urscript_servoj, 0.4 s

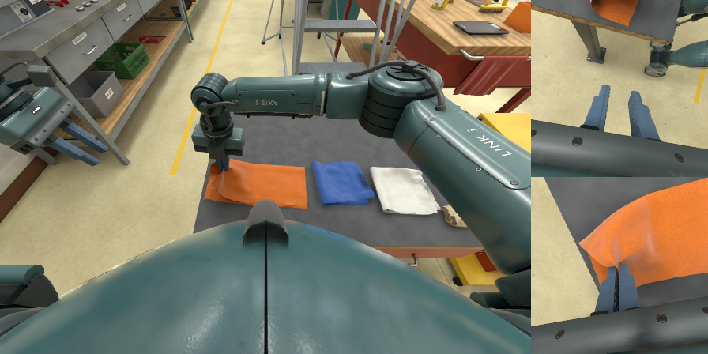R joints 86 -4 -97 73 -91 78 81, 437 113 880, -1 7 -100, -7 -100 -7, 3. L joints 108 85 -105 107 -65 83 -69, 383 358 990, 0 -42 -91, -100 -1 0, 26. Torso joints 381. Base. Head 0 54. Camera 102 0 1299, 58 0 -81, 0 -100 0
servoj([1.4929, -0.0721, -1.6967, 1.2773, -1.5875, 1.3687, 1.4217]) # right
rq_move(249) # right
servoj([1.8796, 1.4823, -1.8274, 1.8600, -1.1284, 1.4515, -1.2050]) # left
rq_move(196) # left
set_torso([0.381])
set_base([0.000, 0.000, 0.0000])
set_head([0.0014, 0.9497])

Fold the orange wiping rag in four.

servoj([1.5077, -0.0180, -1.6783, 1.3427, -1.5797, 1.3640, 1.4304]) # right
rq_move(243) # right
